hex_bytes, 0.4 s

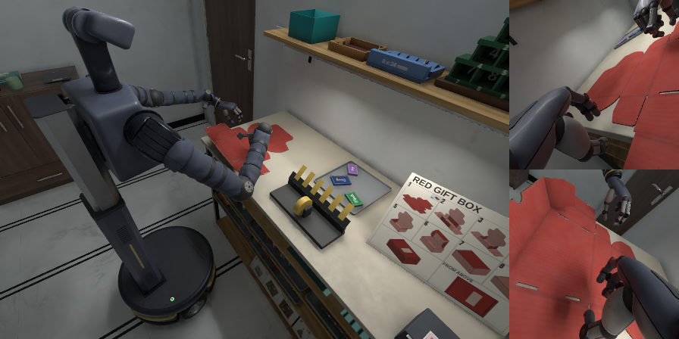R 9 775 1010, -1 100 5, -27 -5 96, 31, tips 16 15 108, 16 77 109, 6 43 74, -10 40 66, -21 39 60. L -94 775 1300, 44 89 -12, -86 45 22, 36, tips 16 -22 124, 23 -72 126, 6 -72 125, -10 -40 66, -22 -39 60. Base. Camera 807, 2 67 74, 100 -2 0

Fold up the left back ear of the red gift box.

5BF6139237187FE89AB768008077FA8017FC7F480D8007FF7F17FE7F98028007FC7BF8558508E880181C9FA800800800800800800800800800800800800800800800800800800
